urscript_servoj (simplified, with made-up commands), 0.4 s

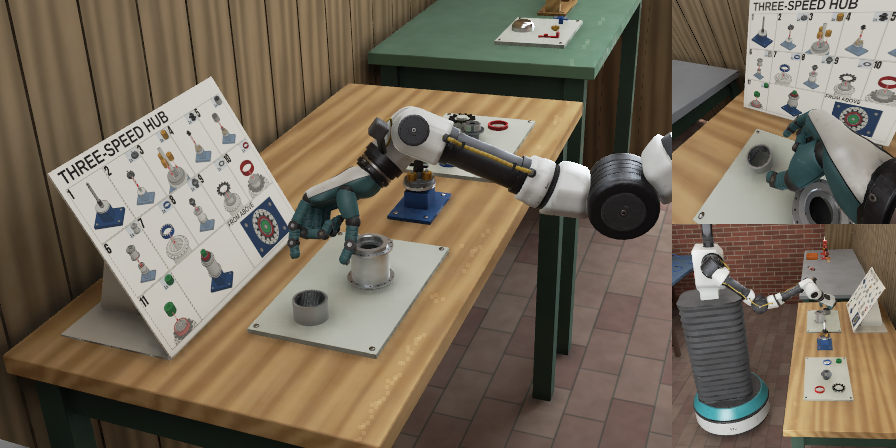R joints 45 5 72 29 -68 21, 692 -164 86, 11 60 -79, 99 -17 0, 41, tips 15 9 124, 15 85 125, 6 44 74, -10 40 66, -21 39 60. Torso joints 307. Base. Camera 428 1012 735, 18 -88 -45, -98 -17 -6
servoj([0.7778, 0.0786, 1.2617, 0.5055, -1.1945, 0.3730])
rq_move(147)
set_thumb([0.015, 0.009, 0.124])
set_index([0.015, 0.085, 0.125])
set_middle([0.006, 0.044, 0.074])
set_ring([-0.010, 0.040, 0.066])
set_little([-0.021, 0.039, 0.060])
set_torso([0.307])
set_base([0.000, 0.000, 0.0000])

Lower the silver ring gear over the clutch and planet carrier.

servoj([0.8282, 0.0474, 1.1051, 0.5448, -1.1415, 0.2419])
rq_move(146)
set_base([0.000, 0.000, 0.0001])
